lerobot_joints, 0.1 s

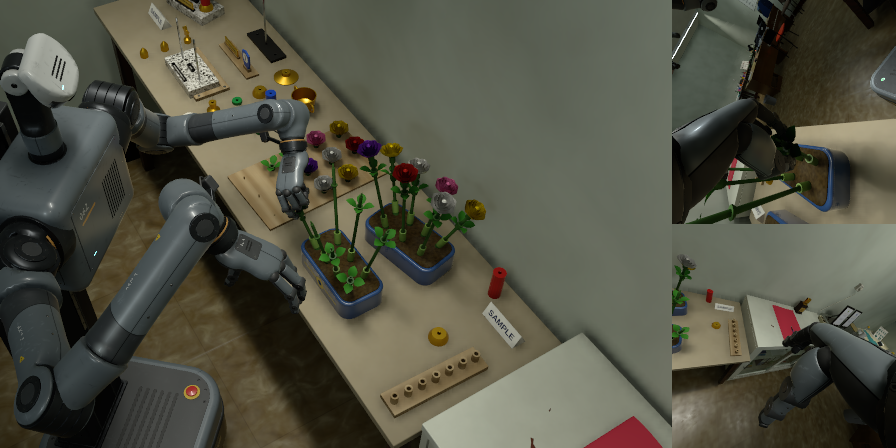R joints 68 74 -24 110 -103 100 -135, 500 -176 1260, 0 0 -100, 100 0 0, 96, tips 17 -13 122, 29 106 123, 6 107 125, -18 107 121. L joints -7 35 14 123 83 -90 -84, 450 285 937, 39 -14 -91, 11 99 -11, 10, tips 16 -28 123, 25 -64 124, 6 -45 63, -14 -43 56. Torso joints 696. Base. Camera 758 -931 2333, -12 64 -76, 98 19 1
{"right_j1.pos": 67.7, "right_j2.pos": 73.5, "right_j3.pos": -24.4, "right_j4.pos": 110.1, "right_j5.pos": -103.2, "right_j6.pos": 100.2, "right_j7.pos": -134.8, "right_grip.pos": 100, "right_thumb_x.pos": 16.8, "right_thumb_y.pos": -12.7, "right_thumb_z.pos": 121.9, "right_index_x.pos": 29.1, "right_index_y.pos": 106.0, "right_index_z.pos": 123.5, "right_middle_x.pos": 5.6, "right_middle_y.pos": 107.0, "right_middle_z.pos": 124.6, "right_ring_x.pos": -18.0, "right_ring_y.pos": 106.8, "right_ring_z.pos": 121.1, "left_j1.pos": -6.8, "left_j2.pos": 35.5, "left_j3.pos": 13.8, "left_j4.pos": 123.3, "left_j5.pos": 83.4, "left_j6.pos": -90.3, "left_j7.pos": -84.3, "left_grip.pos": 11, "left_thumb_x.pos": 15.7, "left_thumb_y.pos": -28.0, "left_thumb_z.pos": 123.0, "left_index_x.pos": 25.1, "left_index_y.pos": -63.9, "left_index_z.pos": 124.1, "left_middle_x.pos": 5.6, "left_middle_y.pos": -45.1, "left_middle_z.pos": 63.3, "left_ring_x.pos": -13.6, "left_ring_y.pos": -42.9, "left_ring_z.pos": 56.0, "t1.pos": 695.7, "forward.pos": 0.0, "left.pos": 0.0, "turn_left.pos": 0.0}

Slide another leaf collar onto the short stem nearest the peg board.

{"right_j1.pos": 67.7, "right_j2.pos": 73.6, "right_j3.pos": -24.4, "right_j4.pos": 110.2, "right_j5.pos": -103.2, "right_j6.pos": 100.2, "right_j7.pos": -134.8, "right_grip.pos": 100, "right_thumb_x.pos": 16.8, "right_thumb_y.pos": -12.7, "right_thumb_z.pos": 121.9, "right_index_x.pos": 29.1, "right_index_y.pos": 105.9, "right_index_z.pos": 123.5, "right_middle_x.pos": 5.6, "right_middle_y.pos": 107.0, "right_middle_z.pos": 124.6, "right_ring_x.pos": -18.0, "right_ring_y.pos": 106.8, "right_ring_z.pos": 121.1, "left_j1.pos": -6.6, "left_j2.pos": 35.3, "left_j3.pos": 13.2, "left_j4.pos": 122.7, "left_j5.pos": 83.0, "left_j6.pos": -89.8, "left_j7.pos": -84.7, "left_grip.pos": 0, "left_thumb_x.pos": 17.2, "left_thumb_y.pos": -36.7, "left_thumb_z.pos": 121.1, "left_index_x.pos": 24.2, "left_index_y.pos": -55.4, "left_index_z.pos": 121.7, "left_middle_x.pos": 5.6, "left_middle_y.pos": -45.2, "left_middle_z.pos": 63.4, "left_ring_x.pos": -13.4, "left_ring_y.pos": -42.4, "left_ring_z.pos": 56.3, "t1.pos": 695.7, "forward.pos": 0.0, "left.pos": 0.0, "turn_left.pos": 0.0}
